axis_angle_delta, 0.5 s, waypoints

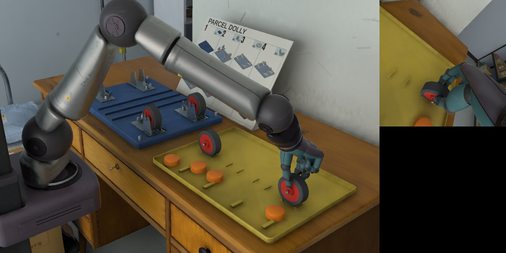R 492 -392 70, 0 0 -100, 100 4 0, 20, tips 15 30 124, 24 65 125, 7 65 125, -10 40 59, -21 40 54. Base. Camera -258 -977 661, 54 71 -44, 80 -60 0

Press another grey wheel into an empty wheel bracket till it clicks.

position: -0.1 0.7 3.5; rotation: 0.33 0.58 0.74 0.6; gripper: 0.6; thumb: 0.2 2.4 -0.9; index: -0.2 -1.3 -0.4; middle: -0.1 -1.3 -0.5; ring: 0.0 0.1 -0.3; little: 0.0 0.1 -0.2
base: 0.0 0.0 0.0
